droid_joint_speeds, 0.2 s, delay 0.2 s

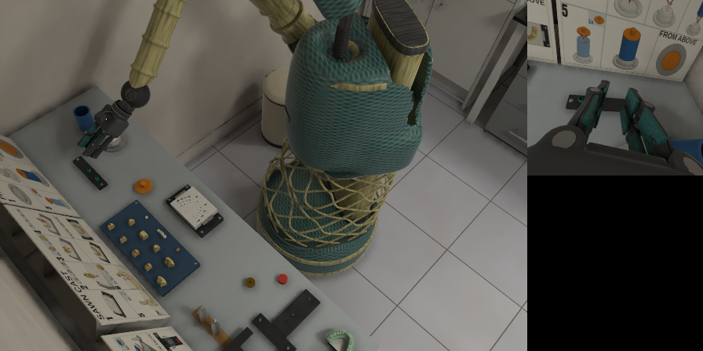R joints 144 4 27 108 43 18 125, 855 41 95, 75 26 -61, 32 -95 0, 31. Torso joints 432. Base. Camera 606 1098 1361, -16 -54 -82, -97 25 3

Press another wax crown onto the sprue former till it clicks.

[-0.09, 0.01, 0.04, -0.05, -0.06, 0.01, -0.02, 0.73, 0.000, 0.000, 0.000, 0.00]
